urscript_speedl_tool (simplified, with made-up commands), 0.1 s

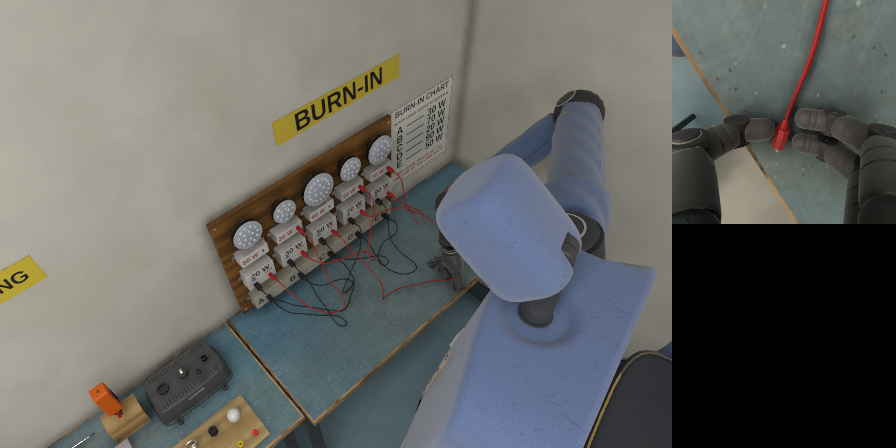R 292 1425 1020, 11 99 1, -30 2 95, 18, tips 0 -21 157, 15 20 156, -15 20 159. Base. Camera 1424, -6 73 68, 100 8 0

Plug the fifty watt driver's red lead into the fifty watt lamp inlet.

speedl(in_tool([0.000, 0.000, 0.000, 0.00, 0.00, 0.00]), a=5)
rq_move(229)
set_thumb([0.000, 0.000, 0.000])
set_index([0.000, 0.000, 0.000])
set_middle([0.000, 0.000, 0.000])
set_base([0.000, 0.000, 0.00])
